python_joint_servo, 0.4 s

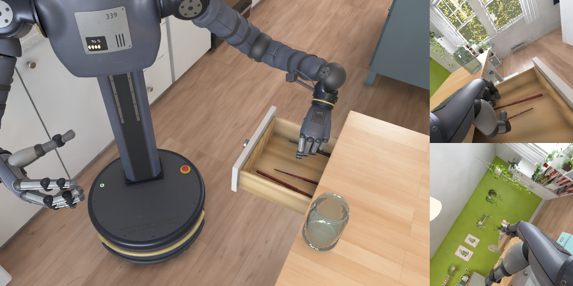R joints 35 27 -16 106 -91 40 -121, 576 -70 417, -6 99 16, 100 6 3, 96, tips 15 -12 123, 21 106 124, 4 106 125, -13 107 122, -28 104 102. L joints -13 44 34 100 84 -79 -44, 414 460 98, 9 -18 -98, -84 52 -17, 16, tips 17 -25 106, 17 -69 107, 6 -44 74, -10 -40 66, -22 -39 60. Torso joints 706. Camera 1013 70 905, -64 16 -75, 24 97 0
right.servo_j([0.608, 0.468, -0.276, 1.848, -1.594, 0.698, -2.110])
right.gripper.move(0.096)
right.move_thumb(0.015, -0.012, 0.123)
right.move_index(0.021, 0.106, 0.124)
right.move_middle(0.004, 0.106, 0.125)
right.move_ring(-0.013, 0.107, 0.122)
right.move_little(-0.028, 0.104, 0.102)
left.servo_j([-0.230, 0.763, 0.590, 1.747, 1.464, -1.375, -0.776])
left.gripper.move(0.016)
left.move_thumb(0.017, -0.025, 0.106)
left.move_index(0.017, -0.069, 0.107)
left.move_middle(0.006, -0.044, 0.074)
left.move_ring(-0.010, -0.040, 0.066)
left.move_little(-0.022, -0.039, 0.060)
torso.move(0.706)

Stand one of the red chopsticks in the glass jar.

left.servo_j([-0.203, 0.795, 0.479, 1.742, 1.376, -1.343, -0.847])
left.move_middle(0.006, -0.044, 0.075)
left.move_little(-0.021, -0.039, 0.060)
